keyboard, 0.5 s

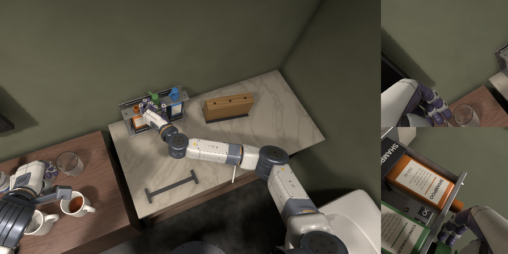R -69 884 528, 6 17 98, -100 -1 7, 37, tips 15 21 124, 24 73 125, 6 73 125, -10 42 56, -22 41 51. L -308 707 171, 7 99 11, 39 7 -92, 24, tips 15 -27 124, 21 -66 126, 4 -66 125, -13 -67 121, -28 -69 110. Camera 1055, 7 90 44, 100 -8 0

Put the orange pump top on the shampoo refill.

R> d1 r5 s8 z9 ring 0 -1 5 little 1 0 6 L> x1
